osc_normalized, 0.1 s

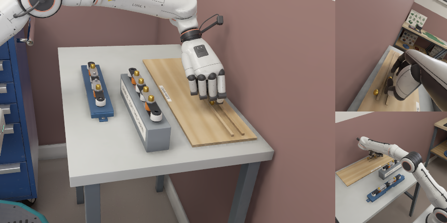R 823 -55 874, 22 -3 -97, 0 -100 3, 11, tips 24 44 155, 25 90 157, 9 62 105, -14 57 93, -30 56 84. Base. Camera 373 -928 1392, 28 81 -51, 96 -28 8

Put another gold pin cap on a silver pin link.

[-0.002, 0.001, -0.031, 0.000, 0.000, 0.000, 0.84, 0.000, 0.000, 0.000, 0.000, 0.000, 0.000, 0.000, 0.000, 0.000, 0.000, 0.000, 0.000, 0.000, 0.000, 0.000, 0.000, 0.000, 0.000]
